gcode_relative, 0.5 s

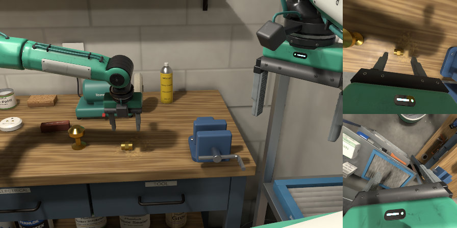R 573 -305 361, 0 0 -100, 0 100 0, 110. L 697 244 91, 17 17 -97, 67 -74 -1, 66. Camera 120 -451 597, 67 58 -46, 66 -75 0

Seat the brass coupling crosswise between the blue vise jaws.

T1 G91 G1 X0.0 Y0.1 Z0.0
T2 G91 G1 X-0.4 Y2.4 Z-50.1 A-0.2 B-0.1 C3.2 S66.0
